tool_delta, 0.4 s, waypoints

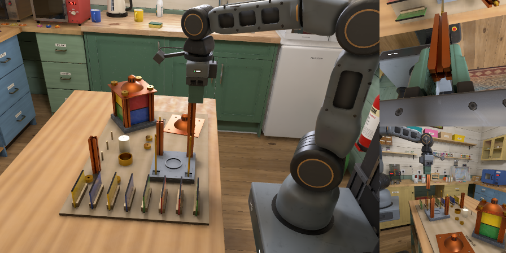R 34 351 739, 0 100 -1, 5 1 100, 21. Base. Camera 649, 3 52 86, 100 -5 0

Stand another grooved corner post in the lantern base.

R500500611500500498480 B500500500
